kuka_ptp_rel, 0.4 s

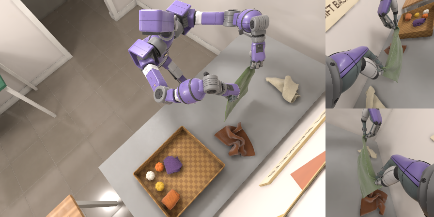R joints 121 32 -54 69 86 -88 -14, 627 -139 333, 1 0 -100, 64 77 0, 0, tips 15 38 126, 21 53 126, 3 51 126, -13 47 122. L joints 121 26 -54 68 83 -88 -10, 627 93 333, 0 1 -100, -64 77 0, 0, tips 17 -45 121, 22 -59 126, 4 -52 123, -12 -52 121. Torso joints 386. Base. Camera 818 -632 1311, -40 22 -89, 76 62 -19

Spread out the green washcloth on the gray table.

R: PTP_REL {A1 -3.18, A2 2.00, A3 0.17, A4 5.07, A5 -0.53, A6 1.64, A7 2.02}
L: PTP_REL {A1 -3.18, A2 2.39, A3 0.18, A4 5.33, A5 -0.49, A6 1.25, A7 1.92}
